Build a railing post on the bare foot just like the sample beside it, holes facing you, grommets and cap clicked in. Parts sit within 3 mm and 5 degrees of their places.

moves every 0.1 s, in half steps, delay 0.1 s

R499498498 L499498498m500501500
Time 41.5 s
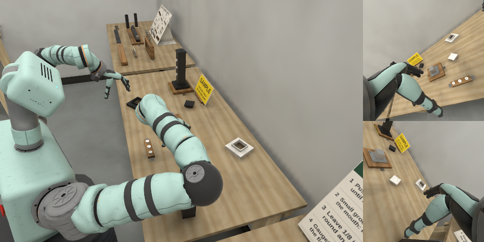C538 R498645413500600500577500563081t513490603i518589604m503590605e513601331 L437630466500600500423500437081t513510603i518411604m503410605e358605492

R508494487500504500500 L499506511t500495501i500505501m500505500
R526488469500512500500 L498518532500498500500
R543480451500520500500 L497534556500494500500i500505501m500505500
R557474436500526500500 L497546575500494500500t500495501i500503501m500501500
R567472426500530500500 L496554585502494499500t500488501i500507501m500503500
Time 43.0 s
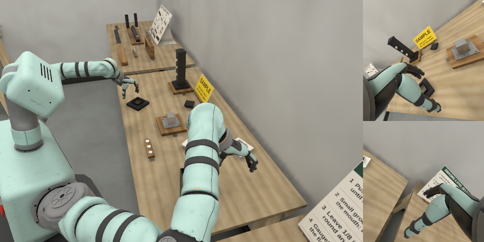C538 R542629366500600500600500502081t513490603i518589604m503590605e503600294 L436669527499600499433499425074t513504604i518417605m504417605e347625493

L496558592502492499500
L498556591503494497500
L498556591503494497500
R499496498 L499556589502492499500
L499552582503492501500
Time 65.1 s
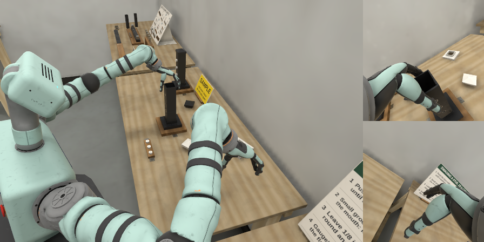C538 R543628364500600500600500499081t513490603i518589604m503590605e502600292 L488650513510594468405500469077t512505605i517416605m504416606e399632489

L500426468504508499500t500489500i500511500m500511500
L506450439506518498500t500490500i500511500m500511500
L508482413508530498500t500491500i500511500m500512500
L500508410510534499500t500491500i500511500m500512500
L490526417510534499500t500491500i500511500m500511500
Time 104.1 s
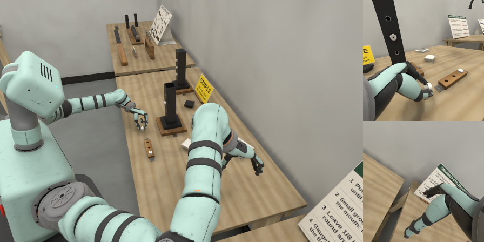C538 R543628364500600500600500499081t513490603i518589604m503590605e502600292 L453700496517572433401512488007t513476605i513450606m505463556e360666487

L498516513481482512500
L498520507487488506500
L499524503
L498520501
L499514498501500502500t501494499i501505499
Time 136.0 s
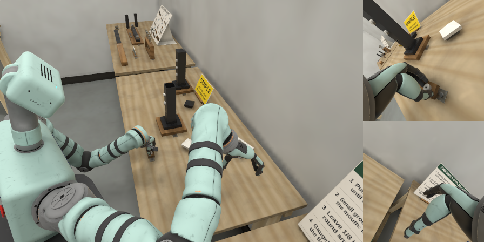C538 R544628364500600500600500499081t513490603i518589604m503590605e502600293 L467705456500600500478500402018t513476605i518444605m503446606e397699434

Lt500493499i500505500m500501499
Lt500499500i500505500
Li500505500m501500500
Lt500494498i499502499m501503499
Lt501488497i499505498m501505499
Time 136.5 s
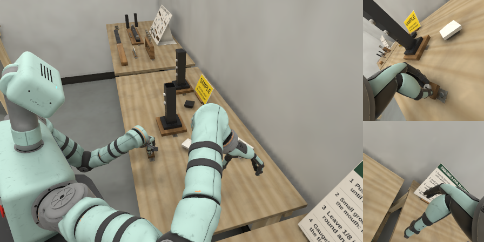C538 R544628364500600500600500499081t513490603i518589604m503590605e502600293 L467705456500600500478500402013t513474605i518449606m503448605e397699434

Lt502483495i499507497m500506498
hold
Lt501485495i500508497m500507497
hold
hold
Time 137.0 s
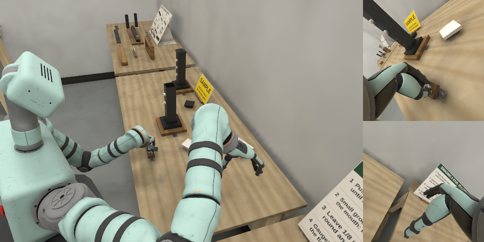C538 R544628364500600500600500499081t513490603i518589604m503590605e502600293 L467705456500600500478500402010t513472605i518450605m503448606e397699434

L495474504e509494501
L488452514499500498500e515492501
L469452541499498492500t500490497i499504499m500506498
L451464568502496487500t500489497
L445470585502494479500
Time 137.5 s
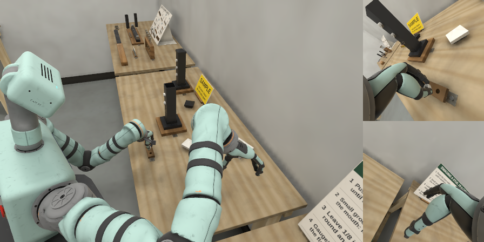C538 R544628364500600500600500499081t513490603i518589604m503590605e502600293 L465698461503600499479500402010t513472605i518450605m503448606e398698435

L453474589502494472500t500488496i499507497e432498583
L467478580502492468500t500490497i500506498e429488586
L482480569502490466500e433484574
L495482556501490464500t500489496
L502484546503490463500t500488496i499506498
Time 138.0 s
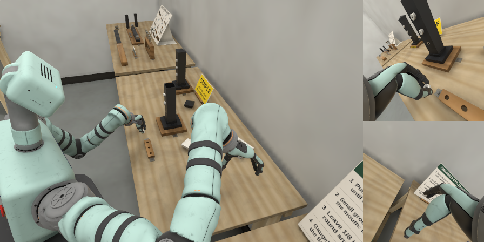C538 R543628364500600500600500499081t513490603i518589604m503590605e502600293 L455691483529596502486506401010t513472605i518450605m503448606e381697454

L506486538503492463500t500486495i499507497m501507497
L507490534500492462500
L509492529500490462500
L510494526503490463500
L512494524503490463500e472500503
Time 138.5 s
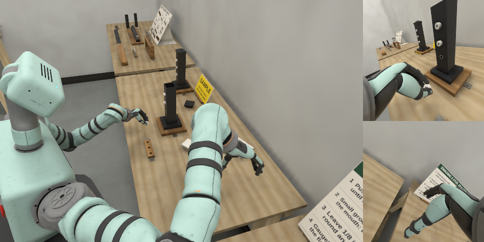C538 R544628364500600500600500499081t513490603i518589604m503590605e502600293 L459688494559580507498510401010t513472605i518450605m503448606e369695461

L513494521502490461500
L514494519502492461500
L514496517501492464500
L514496517501490464500
L516496516502490461500
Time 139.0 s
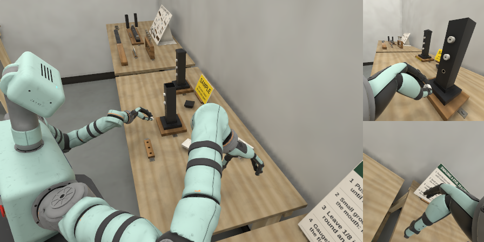C538 R544628364500600500600500499081t513490603i518589604m503590605e502600293 L464686500582555514511510401010t513472605i518450605m503448606e363696459

L516496516502490461500e508512479
L516496516501490464500
L516496516501490464500
L516496516503490463500
L516496516503490463500
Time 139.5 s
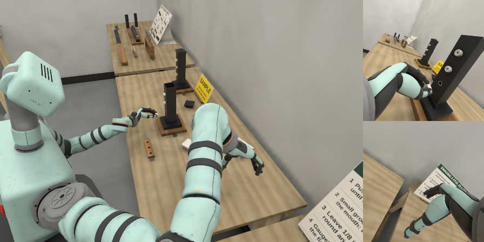C538 R544628364500600500600500499081t513490603i518589604m503590605e502600293 L469685505594524523523505403010t513472605i518450605m503448606e366700452

L518496515502492468500e543512457
L523496512502494479500e545506471
L526496510500496487500
L517498507t499491497i500503499
hold
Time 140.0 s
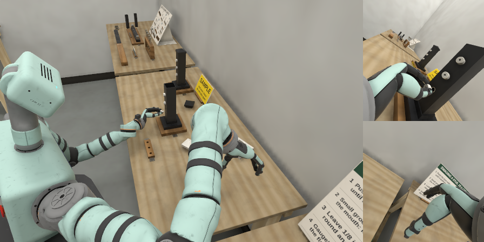C538 R544628364500600500600500499081t513490603i518589604m503590605e502600293 L476684509596500529529500404010t513472605i518450605m503448606e376703444

hold
Lt500490497
hold
hold
hold
L496496501
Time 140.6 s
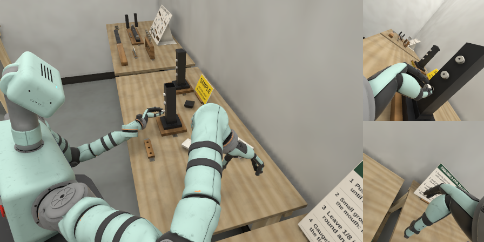C538 R544628364500600500600500499081t513490603i518589604m503590605e502600293 L476684509596500530530500404010t513472605i518450605m503449606e377703444

hold
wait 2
L500496500
L501496502
L503496501
L503498501
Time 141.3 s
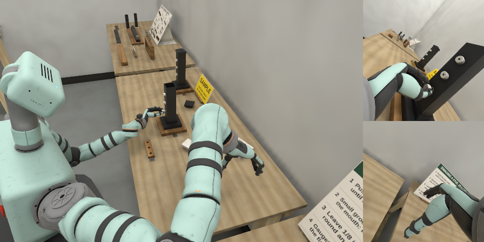C538 R544628364500600500600500499081t513490603i518589604m503590605e502600293 L477684510596500530530500404010t513472605i518450605m503449606e377702444

L505498503
L507496502
L507496502
L508496504
hold
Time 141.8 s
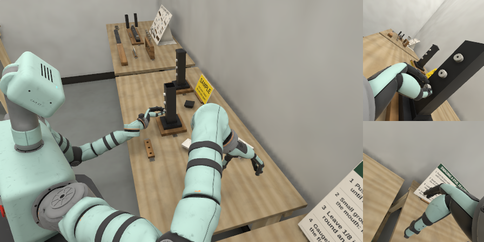C538 R544628364500600500600500499081t513490603i518589604m503590605e502600293 L479684510596500530530500404010t513472605i518450605m503449606e380702445

hold
hold
Lt500492498i500502500m501505498
Lt500497499i500501500m500502499
Lt500501500i500499500m500499500
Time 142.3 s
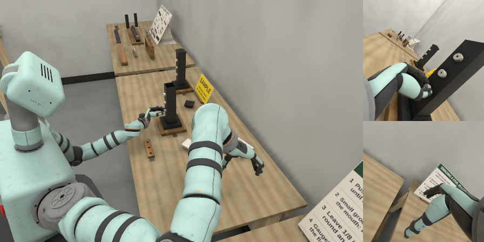C538 R544628364500600500600500499081t513490603i518589604m503590605e502600293 L479684510596500530530500404011t513473605i518450605m503449606e380702445

Lt500501500m500499500
Lt500502500i500498500m500498500
Lt500502500i500497500m500498500
Lt500506500i500494500m500494500
Li500494500
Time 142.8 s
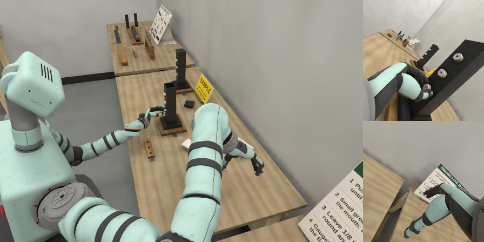C538 R544628364500600500600500499081t513490603i518589604m503590605e502600293 L479684510596500530530500404016t513475605i518447605m503446606e380702445

hold
hold
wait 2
L496498499i499500500
L487498498
L480500496
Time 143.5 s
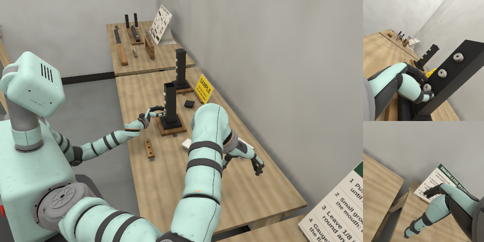C538 R544628364500600500600500499081t513490603i518589604m503590605e502600293 L479684510596500530530500404026t513480605i518442605m503441606e380702445

L484500497
L493496498
hold
Lt500496499i500502500m500504499
Lt500494499i500504500m500506499
Lt500494500
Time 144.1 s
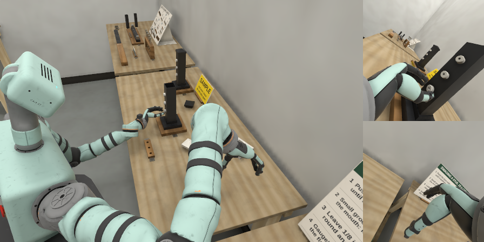C538 R544628364500600500600500499081t513490603i518589604m503590605e502600293 L477684510596500530530500404025t513480605i517442605m503442606e378702444

Li500504500m500505500
Lt500497500i500504500m500504500
Lt500496500i500504500m500504500
Lt500495500i500504500m500505500
Li500504500m500505500
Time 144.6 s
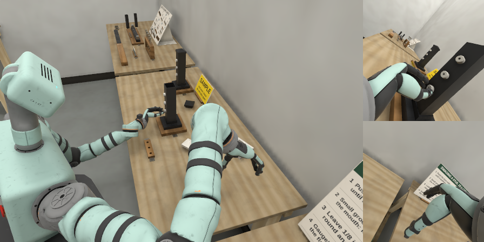C538 R544628364500600500600500499081t513490603i518589604m503590605e502600293 L477684510596500530530500404012t513473604i517448605m503449605e378702444

Lt500496500i500504500m500505500
Lt500495500i500504500m500505500
Lt500495500i500505500m500504500
Lt500495500i500505500
Lt500498500i500503500m500501500
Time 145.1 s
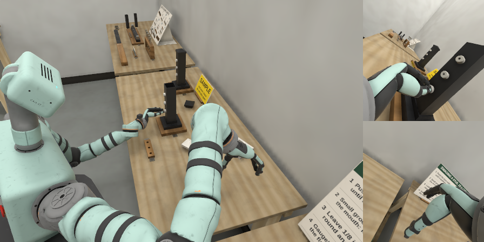C538 R544628364500600500600500499081t513490603i518589604m503590605e502600293 L477684510596500530530500404000t513466605i517454605m503457605e378702444

L503498501t501489496i500507497m501504498
L508498504t503477489i499515493m501508496
L510496505t503473486i499517491m501509495
L515498508t505465478i498523487m501511494
L518500509t506466478i499523486
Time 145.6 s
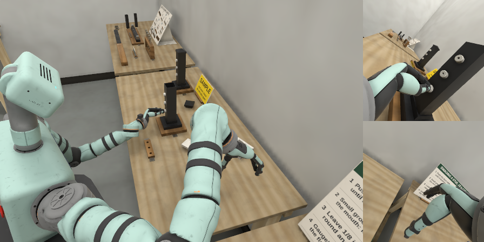C538 R543628364500600500600500499081t513490603i518589604m503590605e502600293 L478684510596500530530500404000t512462604i517457605m504461604e379702444

L522500510
L521500508t506470481i498520488m501508495
hold
hold
L496498499t506472482e487500506
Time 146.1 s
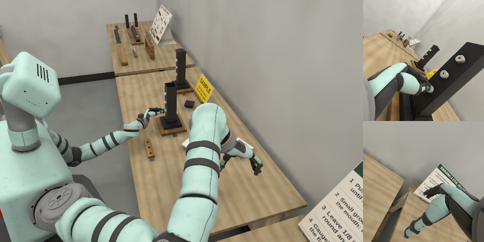C538 R543628364501600500600499499081t513490603i518589604m503590605e502600293 L478684510595500530530500405000t512459603i518459604m503462603e380702444

L470496497499502503500i498518489m501507495
L445484505498502513500t503487493i499505497m500496500e449504510
L433470513499506523500t501519503i501481503m499475504e441494533
L436462525500508532500t501541503i501467503m498461503e440476563
L448464534499510536500t501541503i500469501m500467502e448460580
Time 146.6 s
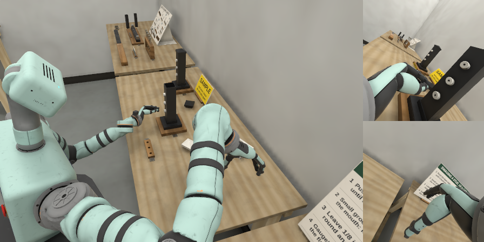C538 R544629364500600500600500499081t513490603i518589604m503590605e502600293 L469682512596510527527502404000t512459602i518454605m503456604e370702448

L457466537497510537500t500531499i499475498m501482499e455452582
L459466536497510537500t500515498m502490498e462446577
L459464536498510539500e464442572
L457464535498510539500e469436567
L454464534497508537500e471434562
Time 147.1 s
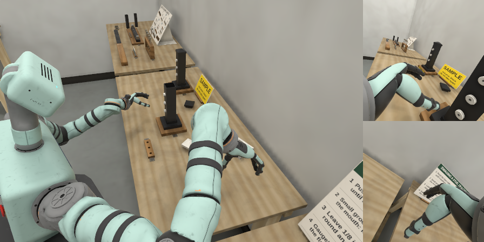C538 R544628364500600500600500499081t513490603i518589604m503590605e502600293 L457674521588543519517508402070t513502605i518419605m504420606e357689469

L454462534497508537500
L458464534497510537500
L459466536498510539500
L459464536498508539500
L458464534497508537500
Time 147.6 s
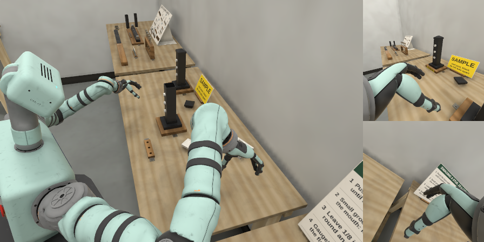C538 R543628364500600500600500499081t513490603i518589604m503590605e502600293 L444666531569571511505510401072t512503604i518419605m504418605e350670483

L458464534497508537500
L458466534497508537500
L458466534498510539500
L458466534498510539500
L458466534497508537500
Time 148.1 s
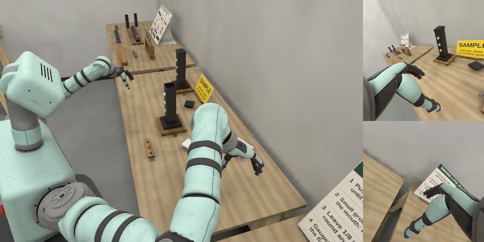C538 R543628364500600500600500499081t513490603i518589604m503590605e502600293 L432658541541591504493508401072t512503604i518419605m504418605e350653491

L460468534499508536500
L464470531498508534500
L465472528500506532500
L473476521500506525500
L481482512499504517500
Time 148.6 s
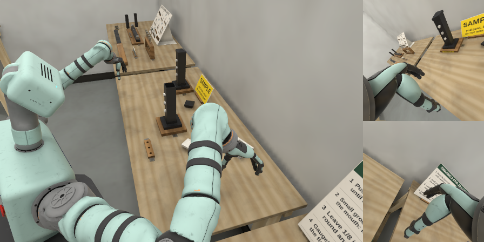C538 R543628364500600500600500499081t513490603i518589604m503590605e502600293 L421651550509600500484502401072t512503604i518419605m504418605e354640494

L489490506501502508500
hold
L497496499
hold
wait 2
L501498496
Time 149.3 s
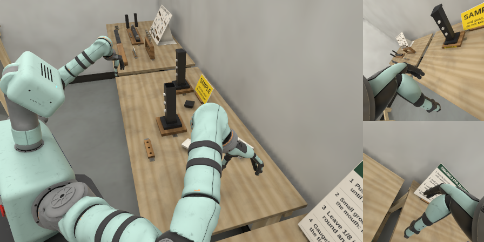C538 R543628364500600500600500499081t513490603i518589604m503590605e502600293 L418649552501600500482500402072t512503604i518419605m504418605e356638495

hold
hold
hold
B500503497
B501510487
B504520474
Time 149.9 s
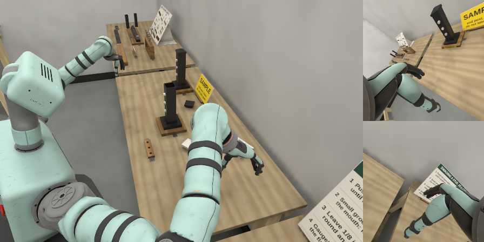C538 R543628364500600500600500498081t513490603i518589604m503590605e502600293 L419649552501600500481500402072t512503604i518419605m504418605e356638495

B506530461
B507539449
B509547440
B510552433
B511555428
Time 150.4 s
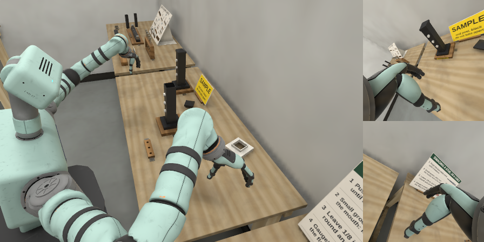C538 R534628355500600500598500482081t513490603i518589604m503590605e481600292 L441649561501600500466500406072t512503604i518419605m504418605e370638515

B512556427
B512554429
B510551433
B509546440
B507539450
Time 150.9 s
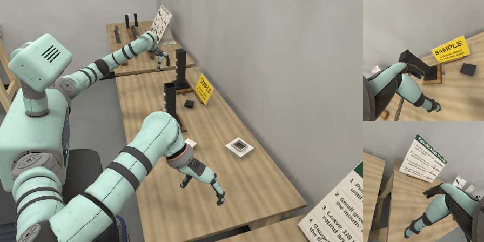C538 R515628345500600500590500457081t513490603i518589604m503590605e447600297 L481649567500600499442500419072t512503604i518419605m504418605e400638541

B505530461
B503520474
B502509488
hold
hold
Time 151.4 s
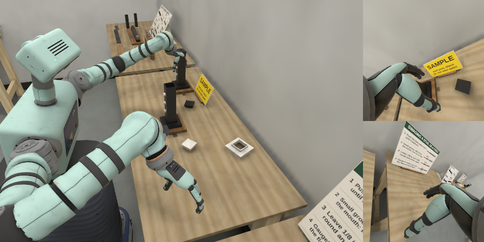C538 R505628341500600500584499445081t513490603i518589604m503590605e431600302 L500649567500600499432500427072t512503604i518419605m504418605e417638551

hold
hold
hold
hold
hold
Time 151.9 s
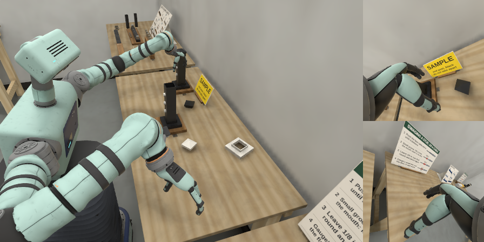C538 R505628341500600500584500445081t513490603i518589604m503590605e432600302 L500649566501600499432500427072t512503604i518419605m504418605e417638551

hold
L505516496500492500500
L513540494500484500500
L521560493500478500500
L527576491500474500500
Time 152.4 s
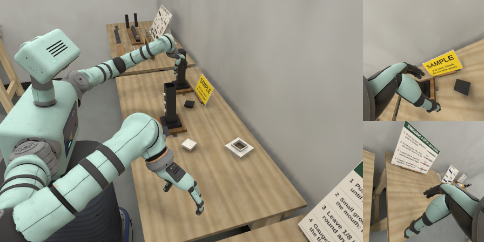C538 R505628341500600500584500445081t513490603i518589604m503590605e432600302 L501653565500600499436500423072t512503604i518419605m504418605e418640550

L528584489502470499500
L528586489502468499500
L530588488500468500500
L530586488502470499500
L526580490502472499500
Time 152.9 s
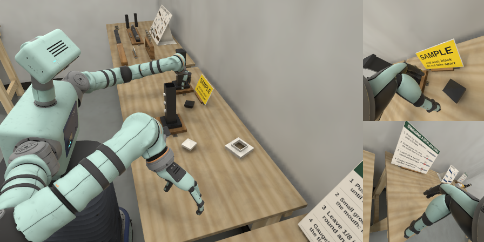C538 R505628341500600500584500445081t513490603i518589604m503590605e432600302 L510677563500600499461499408072t512503604i518419605m504418605e427650543

L522572491502476499500
L513554494502486499500
L505536496499494498500
L499518498499498498500
hold
